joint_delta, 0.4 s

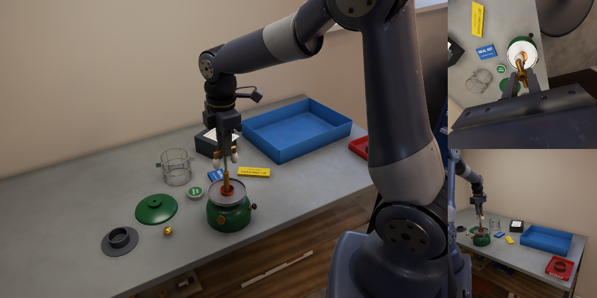R joints 25 28 86 0 66 -68, 461 -182 247, 0 0 -100, -69 72 0, 21. Torso joints 543. Base. Camera 232 449 710, 28 -77 -57, -95 -31 -6

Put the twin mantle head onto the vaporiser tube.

R498508500498494502495 B500500500
